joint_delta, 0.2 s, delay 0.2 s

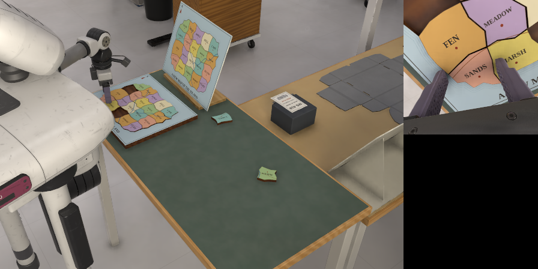R joints -82 94 89 74 87 92 40, 677 433 31, 0 0 -100, -54 -84 0, 64. Torso joints 575. Base. Camera -172 -760 973, 59 51 -62, 65 -76 -1

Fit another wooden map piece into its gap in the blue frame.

R499518486519485516480500 B500500500
